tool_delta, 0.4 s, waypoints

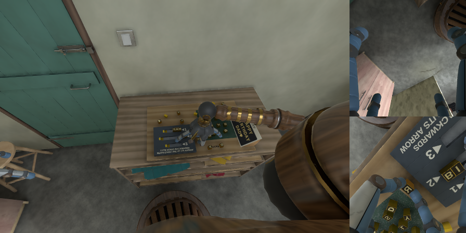R 147 801 395, 0 100 0, -12 0 99, 18, tips 0 -19 179, 134 0 167, 0 19 179, -134 0 167. L -624 546 92, 0 100 0, 96 0 28, 195, tips 0 110 179, 110 0 179, 0 -110 179, -110 0 179. Base. Head -16 55. Camera 846, 0 82 57, 100 0 0

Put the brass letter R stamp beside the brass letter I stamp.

R532509459500500476485t500505498i496500502m500494497r505500503 L500500500500500500500 B500500500 E501500
